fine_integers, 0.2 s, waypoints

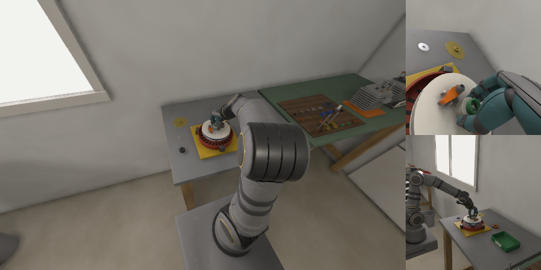R 464 -101 90, 0 0 -100, 98 18 0, 25, tips 13 18 104, 17 55 105, 3 56 105. Base. Camera 13 132 593, 62 -23 -75, -34 -94 0
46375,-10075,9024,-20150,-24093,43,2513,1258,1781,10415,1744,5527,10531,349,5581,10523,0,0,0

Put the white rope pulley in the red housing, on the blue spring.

46400,-10165,6709,-20164,-24091,58,1038,1548,4576,9475,1668,3607,9819,412,4709,10192,-1,9,2
